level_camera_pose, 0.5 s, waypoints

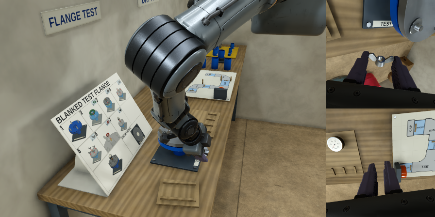R 161 422 1307, 0 100 0, 22 0 98, 17. L 122 533 725, 39 79 47, 25 -58 78, 46. Base. Camera 636, -1 45 89, 100 3 0
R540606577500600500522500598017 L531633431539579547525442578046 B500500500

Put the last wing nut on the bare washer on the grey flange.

R540605577500600500522500598017 L525623438519563575580445525037
